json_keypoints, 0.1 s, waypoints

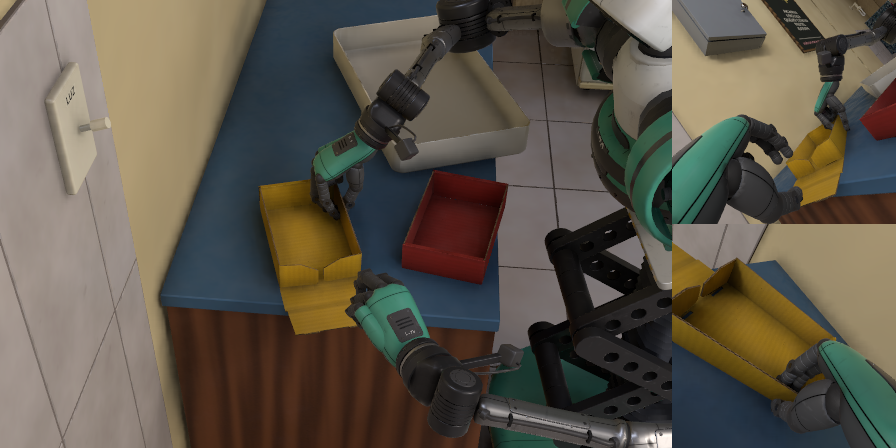R 534 -61 15, 0 0 -100, 99 17 0, 0, tips 15 38 124, 23 49 124, 6 50 123, -10 43 56, -22 42 51. L 491 224 74, 33 -67 -67, -29 60 -75, 34, tips 15 -23 124, 23 -73 125, 6 -73 125, -10 -40 65, -21 -39 59. Base. Camera 554 1113 981, -1 -76 -65, -100 2 -1
{"right": {"points": [534.2, -60.2, 135.0, 524.2, -62.3, 15.0, 543.9, -58.8, 15.0], "thumb": [14.5, 38.4, 124.2], "index": [22.6, 49.4, 123.8], "middle": [5.7, 50.1, 123.5], "ring": [-10.5, 42.6, 56.2], "little": [-21.8, 41.7, 51.1]}, "left": {"points": [450.9, 304.3, 153.6, 483.0, 240.6, 53.4, 498.6, 207.9, 94.0], "thumb": [15.4, -23.4, 123.9], "index": [23.4, -72.7, 125.3], "middle": [6.1, -73.0, 124.7], "ring": [-10.2, -40.0, 65.3], "little": [-21.4, -38.9, 58.7]}, "base": [0.0, 0.0, 0.000]}

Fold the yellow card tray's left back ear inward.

{"right": {"points": [535.1, -59.7, 123.6, 523.1, -62.5, 3.7, 543.5, -58.9, 3.4], "thumb": [17.7, 59.5, 116.0], "index": [21.0, 43.4, 121.4], "middle": [5.6, 42.9, 119.8], "ring": [-10.5, 42.4, 56.0], "little": [-21.0, 40.8, 51.8]}, "left": {"points": [452.2, 307.4, 153.1, 483.0, 243.6, 52.2, 499.0, 209.9, 94.0], "thumb": [14.6, -21.0, 124.6], "index": [23.4, -72.1, 125.1], "middle": [6.1, -73.1, 125.7], "ring": [-9.8, -40.3, 65.8], "little": [-20.9, -39.0, 58.8]}, "base": [0.4, -0.1, -0.001]}
